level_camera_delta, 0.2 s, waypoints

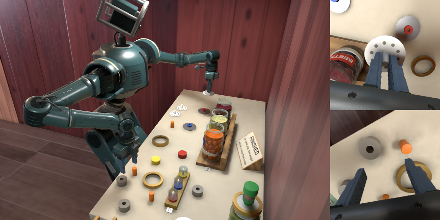R -140 700 828, 1 100 0, 55 -1 84, 64. L 276 597 1405, 0 100 0, 35 0 94, 11. Base. Camera 791, 1 47 88, 100 -2 0

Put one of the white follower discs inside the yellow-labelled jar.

R475523485500502501500 L504478451500500500498 B500500500
